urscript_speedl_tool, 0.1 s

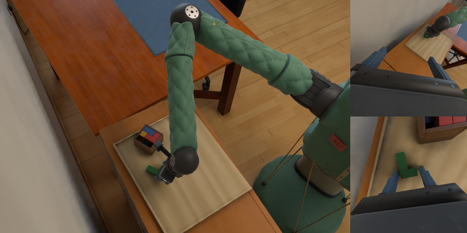R -45 1183 465, -37 91 20, 47 0 88, 55. L 208 906 118, -72 57 39, 48 2 88, 110. Camera 1216, 0 86 51, 100 0 0

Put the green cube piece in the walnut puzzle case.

speedl(in_tool([-0.004, -0.001, 0.016, 0.00, 0.00, 0.00]), a=5) # right
rq_move(127) # right
speedl(in_tool([0.000, 0.000, 0.000, 0.00, 0.00, 0.00]), a=5) # left
rq_move(0) # left
